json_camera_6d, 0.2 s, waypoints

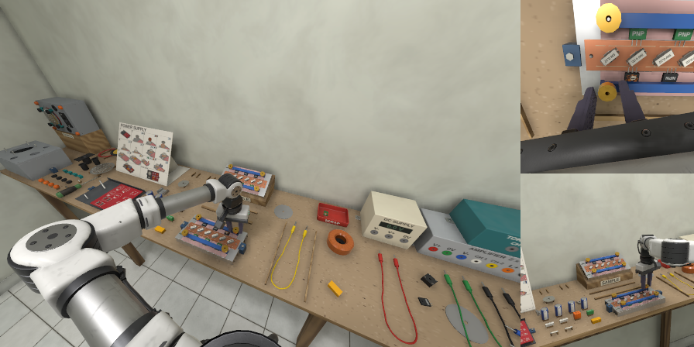R -96 219 682, 0 80 59, -99 -8 11, 32. Base. Camera 637, 0 -81 -59
{"arm": {"position": [-0.096, 0.219, 0.682], "rotation": [-0.136, 0.589, -0.797, -0.991, -0.082, 0.109], "gripper": 0.032}, "base": [0.000, 0.000, 0.000]}

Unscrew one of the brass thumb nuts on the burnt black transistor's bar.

{"arm": {"position": [-0.096, 0.219, 0.682], "rotation": [-0.251, 0.575, -0.779, -0.968, -0.151, 0.201], "gripper": 0.032}, "base": [0.000, 0.000, 0.000]}
